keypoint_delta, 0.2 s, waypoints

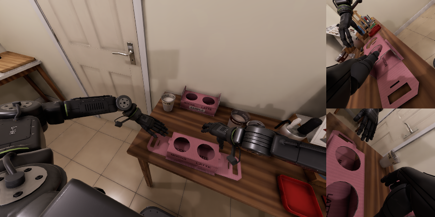R 211 475 285, 9 97 22, -62 -12 78, 81, tips 13 -11 103, 18 89 104, 3 90 105, -11 90 102, -23 87 86. L -66 530 346, 12 99 -3, -96 12 27, 25, tips 47 -87 62, 22 -120 81, 4 -129 86, -15 -122 82, -34 -101 74. Base. Head 22 45. Camera 598, 0 71 70, 100 0 0

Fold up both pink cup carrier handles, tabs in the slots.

R545521499513490477505518460t500500500i500500500m500500500l500501499 L500500500504499498496500501t500500500i500501500m500500500r500500500l499499497
